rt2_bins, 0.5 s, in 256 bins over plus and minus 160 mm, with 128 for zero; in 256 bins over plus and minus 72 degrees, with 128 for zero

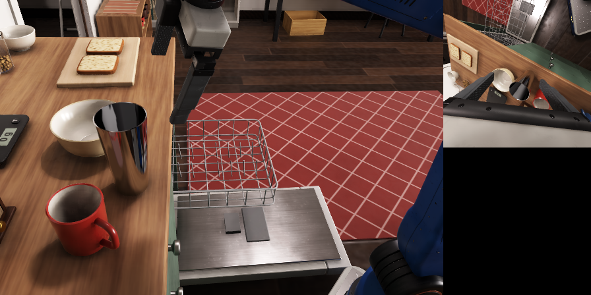R 720 282 1116, 42 -2 -91, -79 48 -38, 128. Camera 344 615 1398, 48 -60 -64, -76 -64 4

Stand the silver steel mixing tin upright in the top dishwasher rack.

0 149 169 128 158 151 104 0
